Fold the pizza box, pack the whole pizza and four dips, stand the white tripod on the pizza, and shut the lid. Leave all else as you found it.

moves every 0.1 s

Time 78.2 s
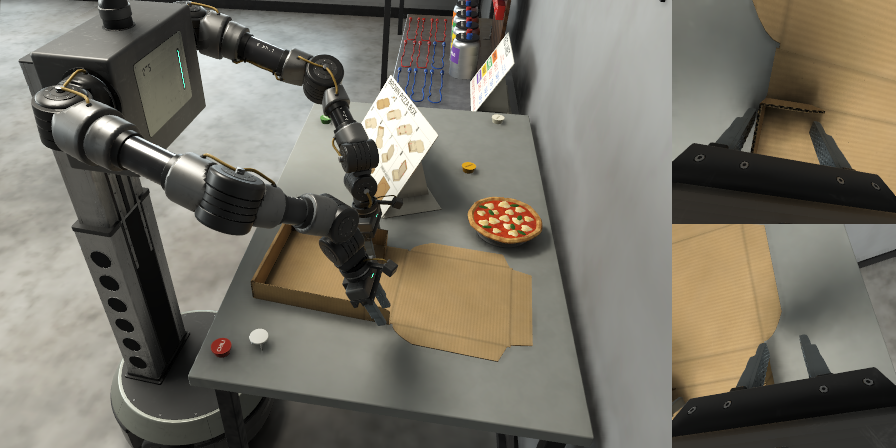C538 R534738468544589490476500403043e463639444 L533756546522597492475498403075e498652596

R502535502
R503533503
R504522511 L500511499
R505509519500500501500 L499511498
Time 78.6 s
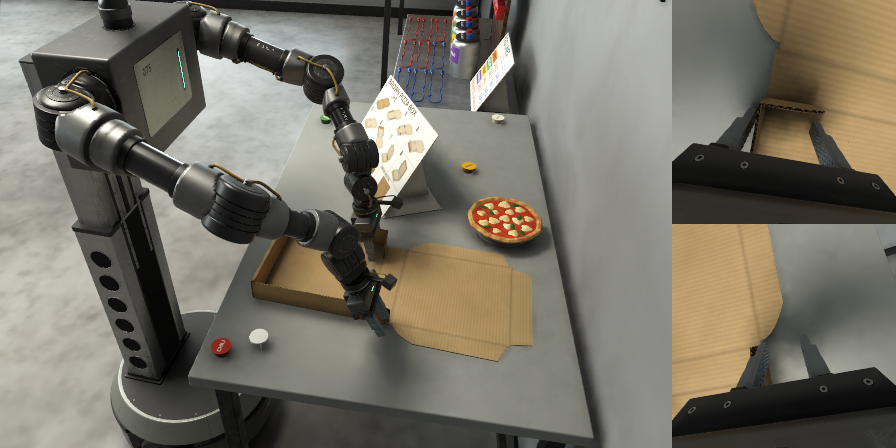C538 R535749472544589490476500403043e464648450 L533756545522597492475498403075e498652596

R503501524501500504500
R498501525502500507500
R492502523503500512500 L500512500
R485502521504500515500 L500512501
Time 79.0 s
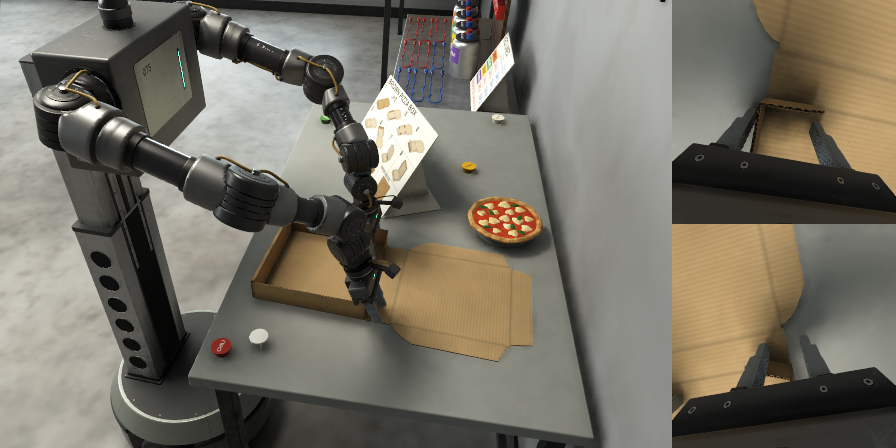C538 R532748481533594492476500403043e467649458 L533756545522597492475498403075e497652596

R481501516503500513500
R479501512502500509500
R478502510
R479502508501500502487
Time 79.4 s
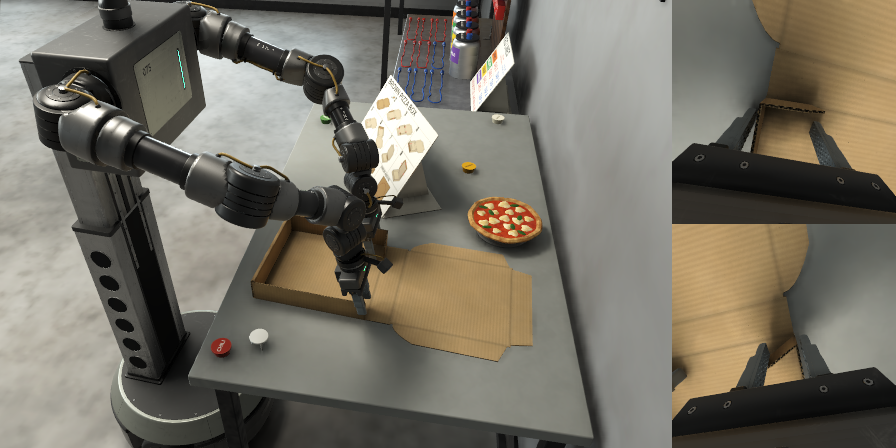C538 R523748487523597495476500403043e468647459 L533756545522597492475498403075e498652596

R487502503
R496502498500500501474
R500502496
R501502498501499500480
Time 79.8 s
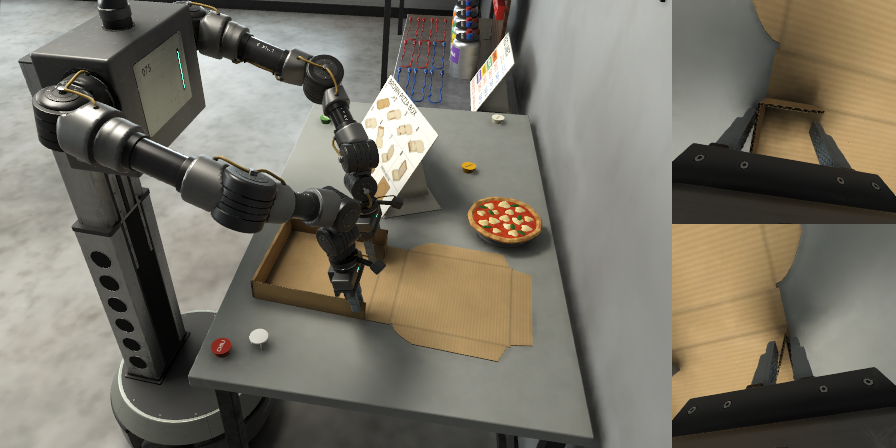C538 R520748485522597494476499403013e467647456 L533756545522597492475498403075e498652596

R501502497
R502502502
hold
R502502502501499500519
hold
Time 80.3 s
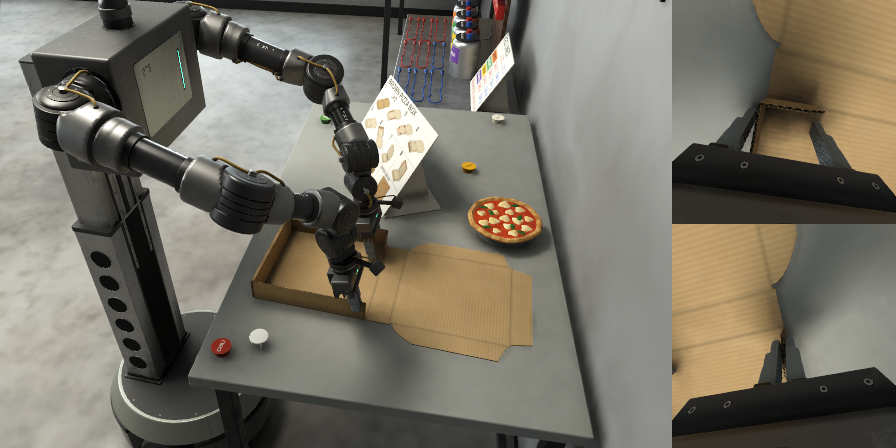C538 R520748485523597494476500403012e466647455 L533756545522597492475498403075e498652596

hold
R502502499501500501500
R502502500501500501525
R503502502
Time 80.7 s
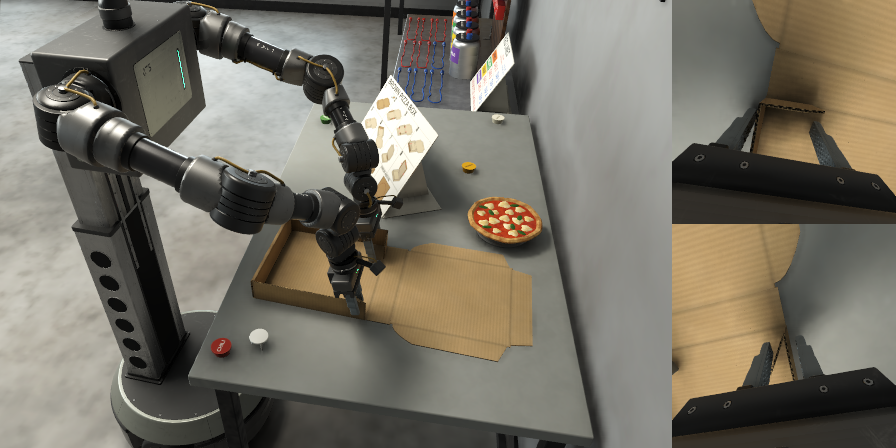C538 R520748485522597495476500403040e466647455 L533756545522597492475498403075e498652596

R503502505500500500527 L500510501
R504502507e503498507 L500505501
R504502508500500500508e504499509 L500498501
R503501507e503499507 L500489501
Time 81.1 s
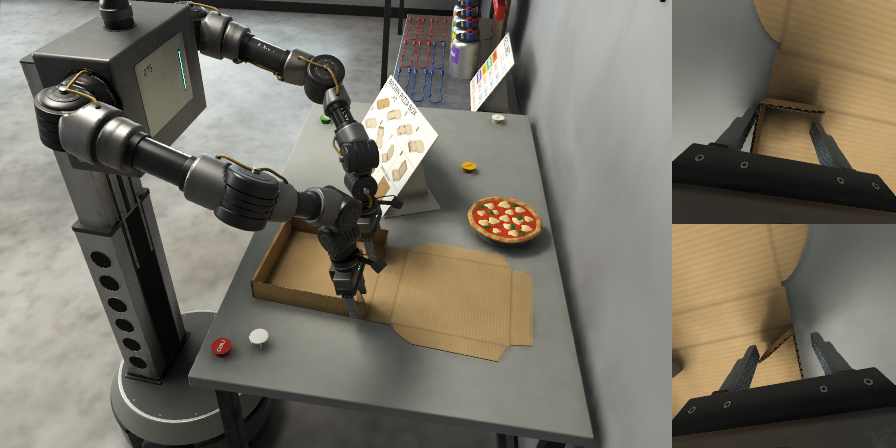C538 R521749488522597495476501403073e467647457 L533756546521597493475499403076e498652596

R502497506 L500479500
R500483504 L499470500
R500469502 L499466500
R500462500 L500464501e507472506
